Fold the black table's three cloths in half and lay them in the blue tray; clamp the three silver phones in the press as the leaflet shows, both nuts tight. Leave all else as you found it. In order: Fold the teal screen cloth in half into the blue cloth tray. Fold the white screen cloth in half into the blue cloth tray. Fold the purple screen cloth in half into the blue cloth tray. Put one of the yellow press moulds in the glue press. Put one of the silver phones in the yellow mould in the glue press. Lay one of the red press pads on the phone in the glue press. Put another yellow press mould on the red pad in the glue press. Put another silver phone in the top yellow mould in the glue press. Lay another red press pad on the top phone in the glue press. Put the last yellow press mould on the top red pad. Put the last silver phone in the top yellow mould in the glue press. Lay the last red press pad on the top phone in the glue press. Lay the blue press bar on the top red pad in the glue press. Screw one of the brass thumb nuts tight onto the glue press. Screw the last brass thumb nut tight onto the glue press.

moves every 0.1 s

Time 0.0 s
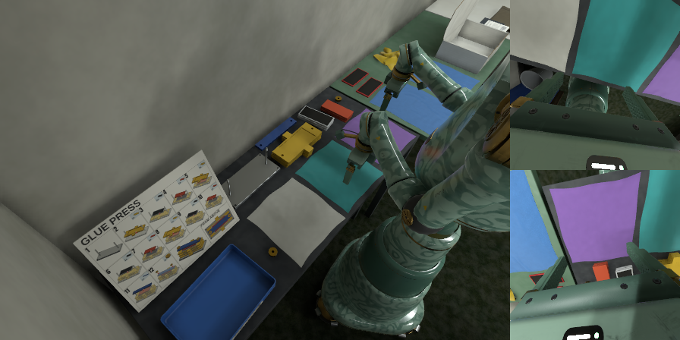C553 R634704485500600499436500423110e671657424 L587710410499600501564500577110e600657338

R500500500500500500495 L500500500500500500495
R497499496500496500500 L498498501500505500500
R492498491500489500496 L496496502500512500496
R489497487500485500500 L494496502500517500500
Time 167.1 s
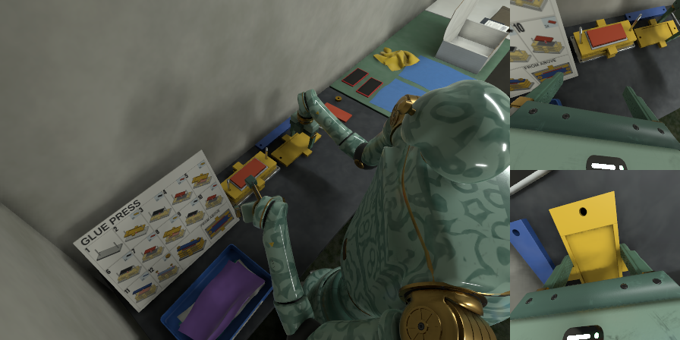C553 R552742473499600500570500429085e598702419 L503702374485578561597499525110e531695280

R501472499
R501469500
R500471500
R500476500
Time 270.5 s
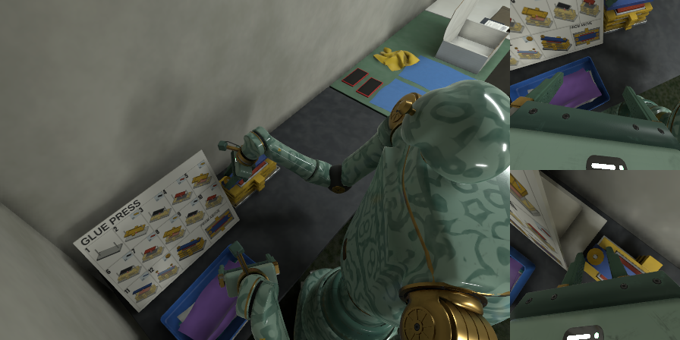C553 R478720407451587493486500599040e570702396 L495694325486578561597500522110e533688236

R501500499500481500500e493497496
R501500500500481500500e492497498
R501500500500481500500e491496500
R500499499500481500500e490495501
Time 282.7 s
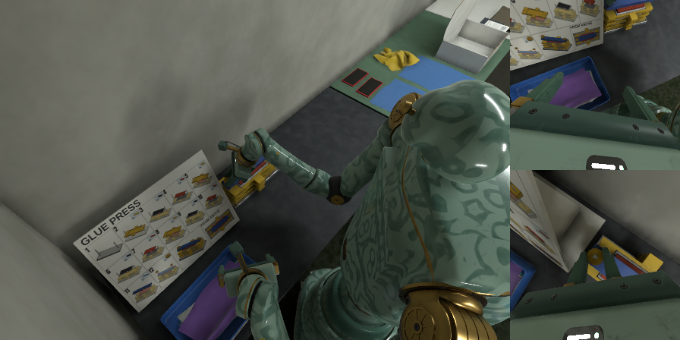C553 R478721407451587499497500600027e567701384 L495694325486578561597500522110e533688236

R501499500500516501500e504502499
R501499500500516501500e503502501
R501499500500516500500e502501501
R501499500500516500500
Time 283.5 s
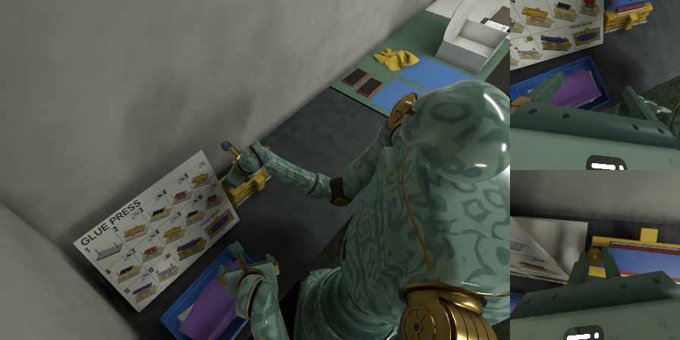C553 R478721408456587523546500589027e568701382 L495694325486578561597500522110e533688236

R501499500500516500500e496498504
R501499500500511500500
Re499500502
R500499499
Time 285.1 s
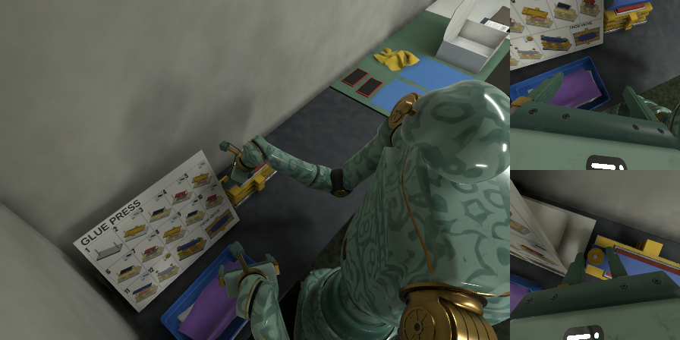C553 R478721407452587509517499599040e570702393 L495694325486578561597500522110e533688236

R501499500499481500500
R500499500500481500500e499499503
R500499499500481500500e495498494
R500500498500481500500e494498494
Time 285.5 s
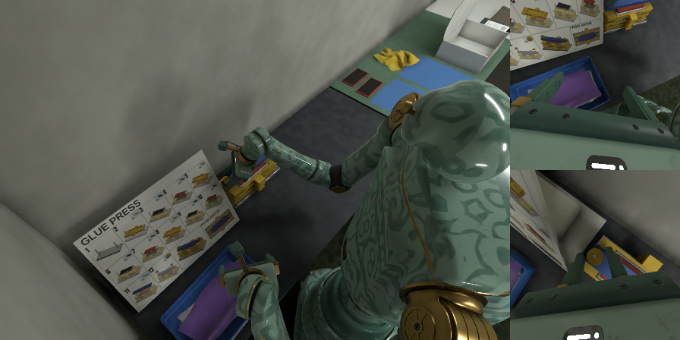C553 R478721407451587494487500599040e569702395 L495694325486578561597500522110e533688236

R501500499500481500500e493497497
R501500500500481500500e492496499
R501499500500481500500e490495500
R501499499500481500500e489495501
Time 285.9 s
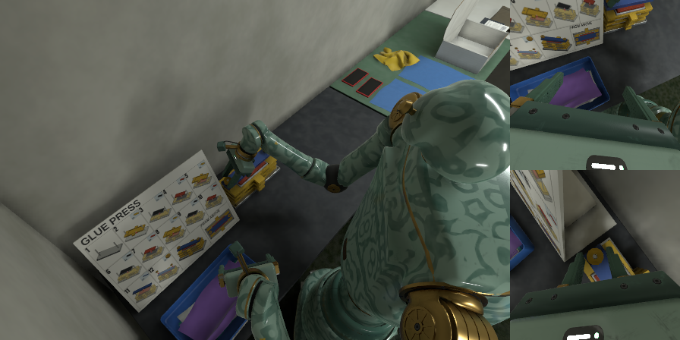C553 R478721407455587480459500591040e566700395 L495694325486578561597500522110e534688236

R500500499500481500500e489494503
R500500500500481500500e488493504
R501499500500481500500e488493505
R501500499500481500500e488493505
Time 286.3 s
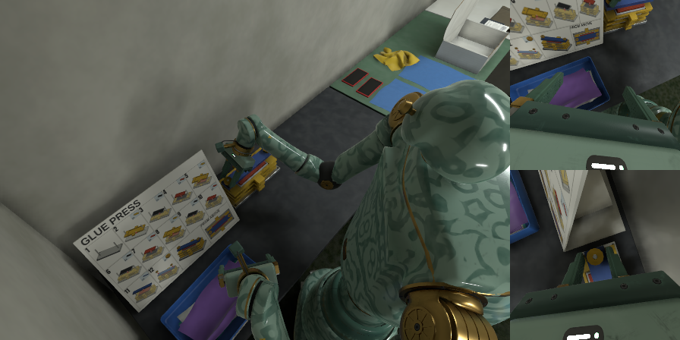C553 R478721406463587467434500575040e561697396 L495694325486578561597500522110e533688236

R501500499501481500500e487492506
R501499500501481500500e487491507
R501499500500481499500e487490507
R501499500500481499500e487489507
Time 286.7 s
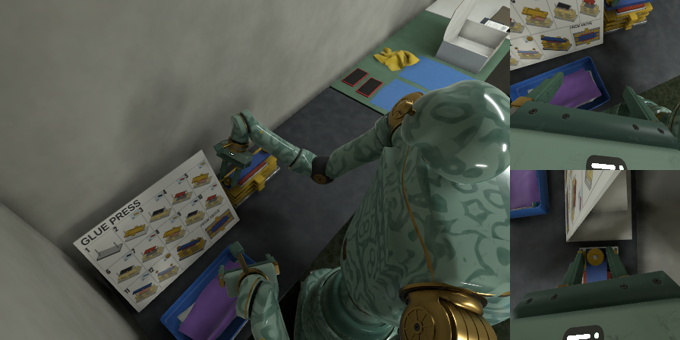C553 R479721406474587458415500553040e555693399 L495694325486578561597500522110e533688236

R501499500500487500500
hold
R501500500500499500500
hold
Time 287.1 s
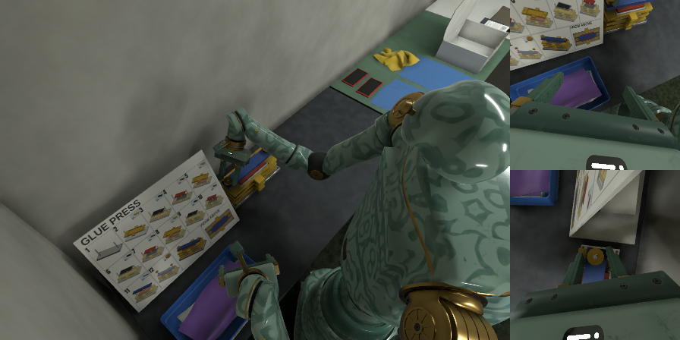C553 R479721406479587455409500542040e553691401 L495694325486578561597500522110e533688236

R500500500500500500476
hold
hold
hold
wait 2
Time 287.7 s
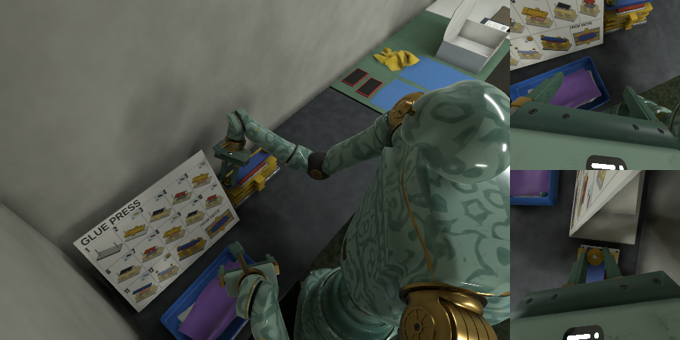C553 R479721406479587455409500542028e553691401 L495694325486578561597500522110e533688236

Re504501510
Re507501517
R500499500500501500500e507501515
R500499500500507500500
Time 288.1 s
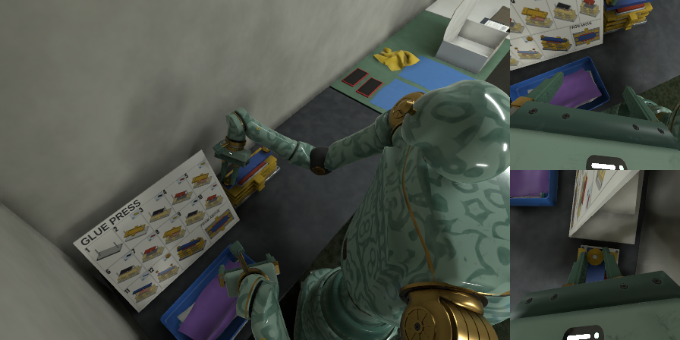C553 R479721406478587455410500544028e555692406 L495694325486578561597500522110e533688236

R500499500500513500500
R500499500500517500500
R500499500500518501500
R500499500500518501500
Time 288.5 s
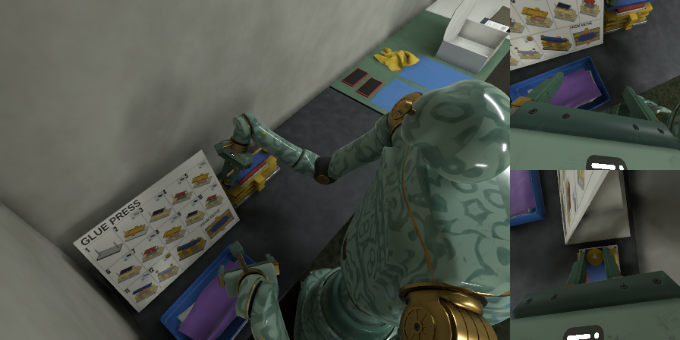C553 R478721406469587461422500563028e558695399 L495694325486578561597500522110e533688236

R500499500500517500500
R500499501500517500500
R500499501500518500500
R500499501500518500500
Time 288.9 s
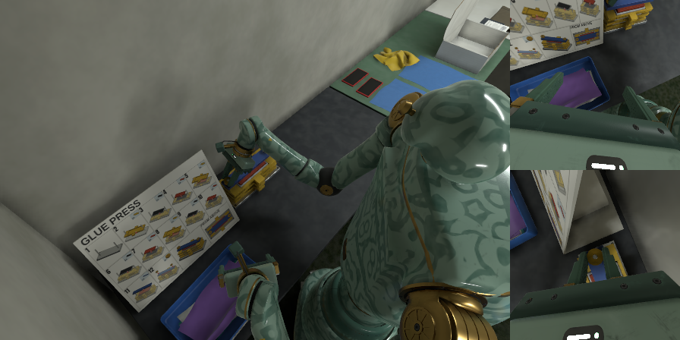C553 R478721406459587473445500584027e560697390 L495694325486578561597500522110e533688236

R501499501500518500500
R501499501500517500500
R501499500500513500500e504502490
R500499500500506500500e507505509
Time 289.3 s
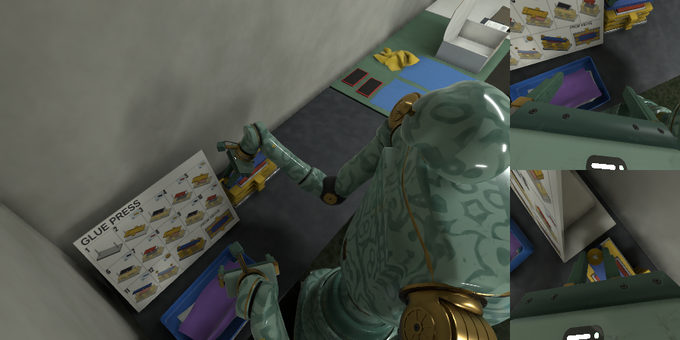C553 R478721407454587482464500593027e562698382 L495694325486578561597500522110e533688236

Re510507524
Re512506531
Re511504533
R501499500500502500500e510503526
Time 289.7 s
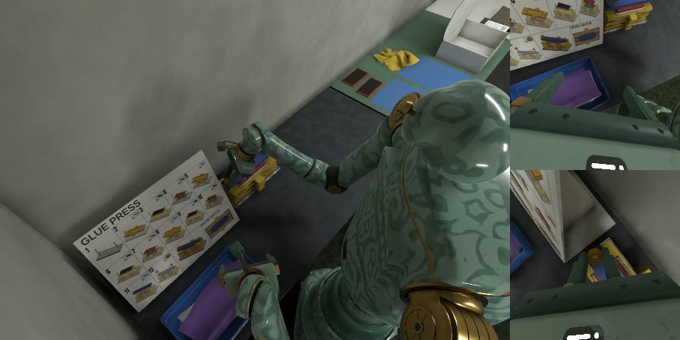C553 R478721407453587483466500594027e567700394 L495694325486578561597500522110e533688236

R501499500500511500500e507503505
R501499501500519500500
R501499500500520500500
R501499500500518500500
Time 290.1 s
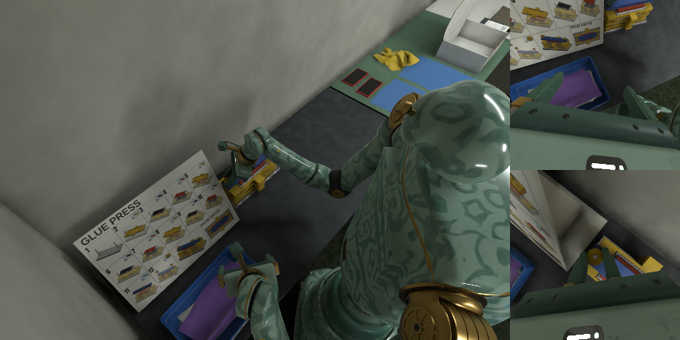C553 R478721407451587496492500600027e569702391 L495694325486578561597500522110e533688236

R501499500500517500500
R501499500500518500500
R501499500500518500500
R501499500500517500500e501500493
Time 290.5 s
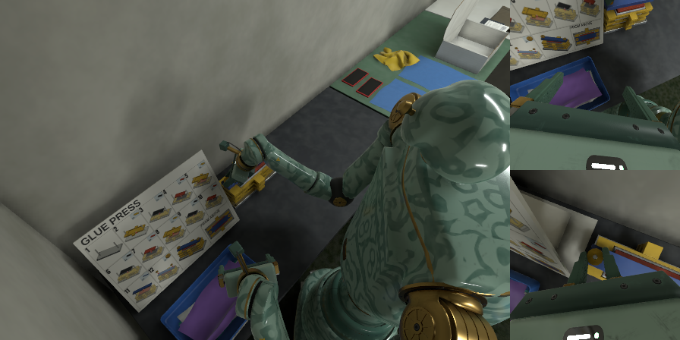C553 R478721407452587510519500598027e568701383 L495694325486578561597500522110e533688236

R501499500500517500500e501501502
R501499500500517500500e500500504
R501499500500517500500e499499501
R501499500500518501500e497498497
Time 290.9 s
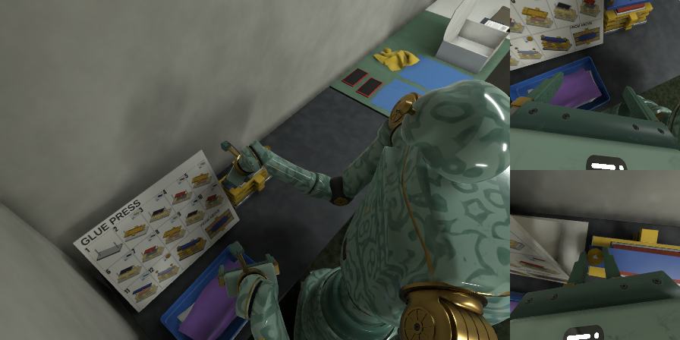C553 R478721408456587522545500589027e568701383 L495694325486578561597500522110e534688236

R501499500500518501500e496498499
R501499500500515500500e495499503
R501499499500508500500
hold
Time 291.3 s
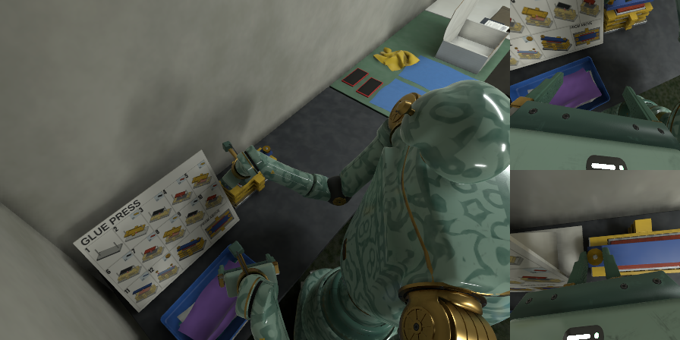C553 R478721408461587530560500580027e566701384 L495694325486578561597500522110e533688236

hold
R501499499500500500513
hold
hold
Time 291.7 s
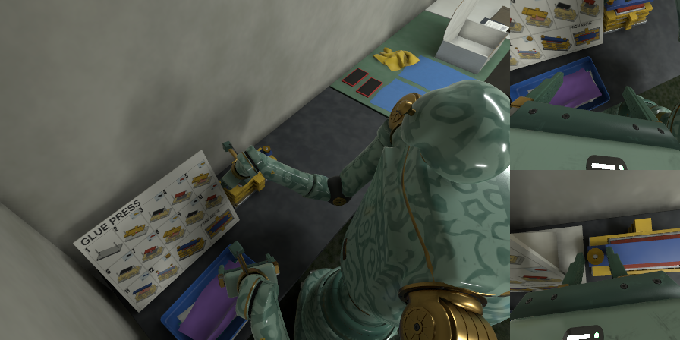C553 R478721407460587530560500580040e566700383 L495694325486578561597500522110e533688236

hold
R500500500500497500500
R500500500500490500500
R500500500500484500500
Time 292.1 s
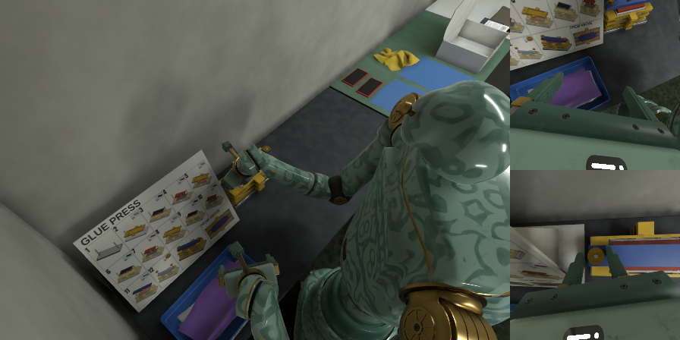C553 R478721407458587526552500586040e567701384 L495694325486578561597500522110e533688236

R500499500500481500500
R500499500499481500500
R500499500500481500500
R500500499500481500500
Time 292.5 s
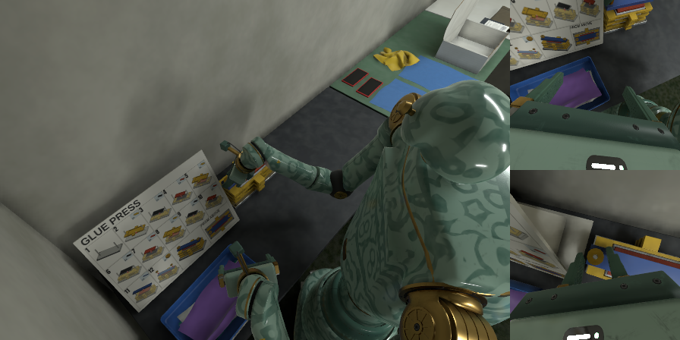C553 R478721407452587512524499597040e570702391 L495694325486578561597500522110e533688236

R500500499500481500500
R501499500500481500500
R501499500499481500500e500499509
R500500499499481500500e497498499
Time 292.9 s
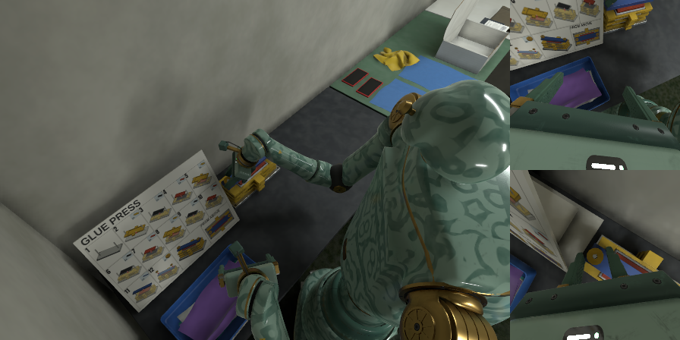C553 R478721407451587497495500600040e570702396 L495694325486578561597500522110e533688236

R500500499500481500500e495498495
R500499499500481500500e493497496
R501499499500481500500e492497498
R501500500500481500500e491496499
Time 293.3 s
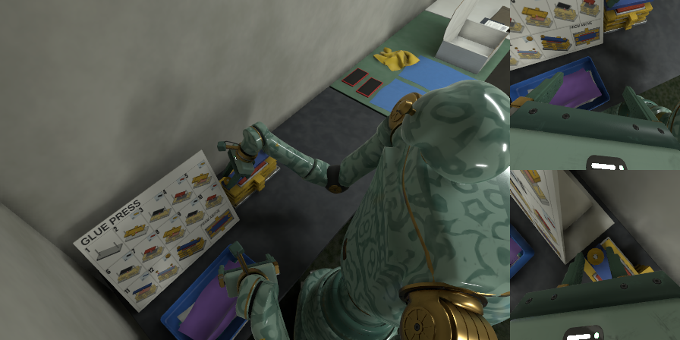C553 R478721407453587483466500594040e568701395 L495694325486578561597500522110e533688236

R501500500500481500500e490495501
R501500499500481500500e489494502
R500499499500481500500e488494503
R501499499500481500500e488493504
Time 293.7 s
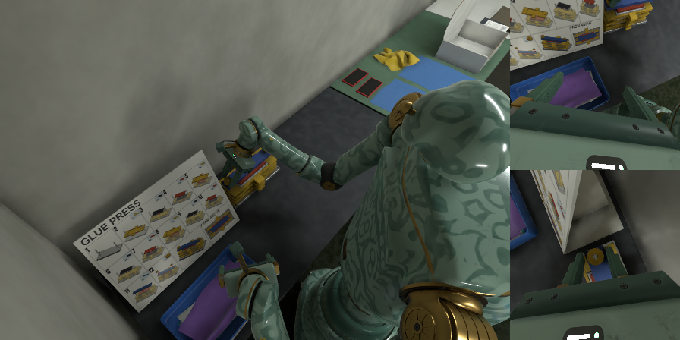C553 R478721406460587470440500580040e563698396 L495694325486578561597500522110e533688236

R501499500501481500500e488492505
R501500500501481500500e487492506
R501500500500481500500e487491507
R500499499500481500500e487490508
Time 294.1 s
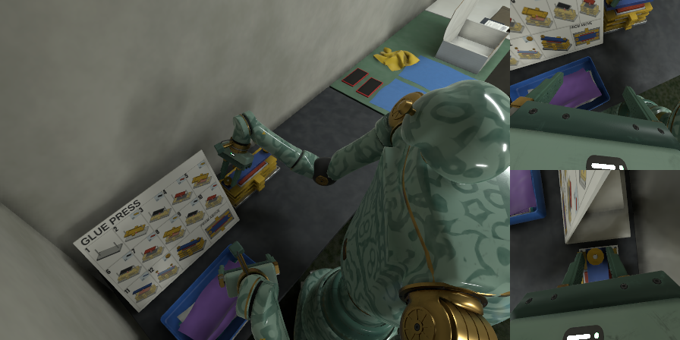C553 R478721406471587460419500559040e558695398 L495694325486578561597500522110e533688236

R501499499500481500500e487490507
R502500500500483499500e489491506
R501500501500491500500
hold
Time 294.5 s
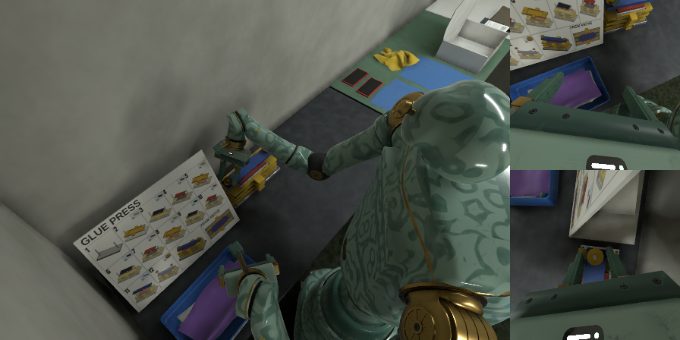C553 R479721406479587455409500542040e553691401 L495694325486578561597500522110e533688236

hold
hold
R500500500500500500476
hold
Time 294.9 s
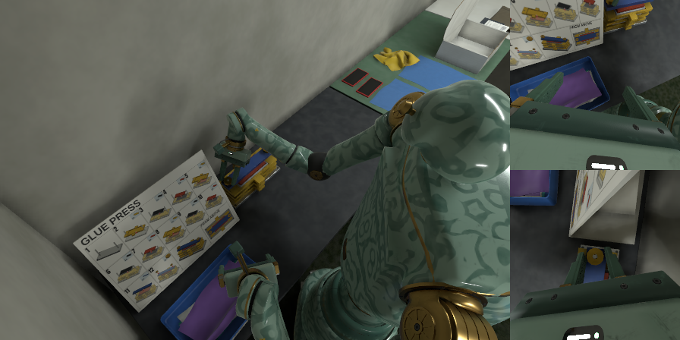C553 R479721406479587455409500542029e553691401 L495694325486578561597500522110e533688236

hold
hold
hold
R500499499e502500506
Re504501510
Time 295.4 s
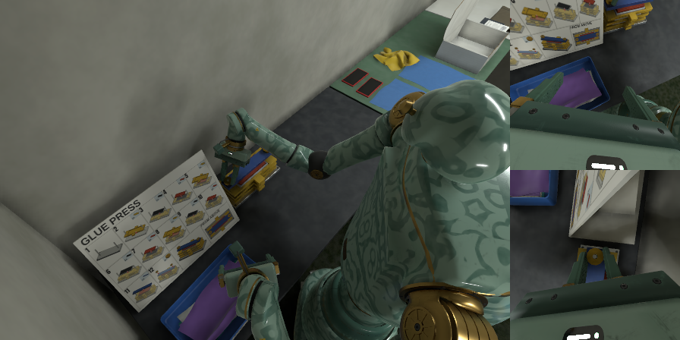C553 R479721406479587455409500542028e554691402 L495694325486578561597500522110e533688236

R500499500500502500500
R500499500500508500500
R500499500500513500500
R500499500500514500500
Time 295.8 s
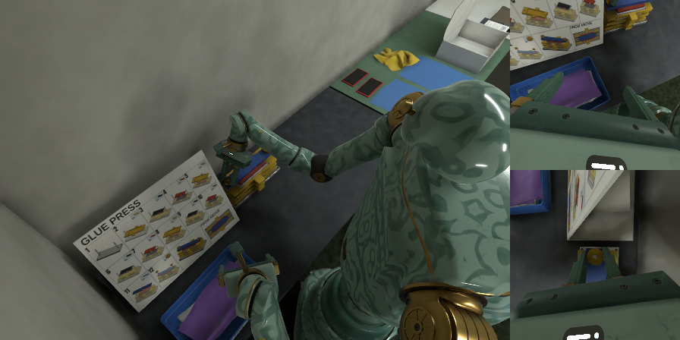C553 R479721406473587458416500554028e555693400 L495694325486578561597500522110e533688236

R500499500500514500500e506506488
R500499500500514500500
R500499501500514500500
R500499501500515500500
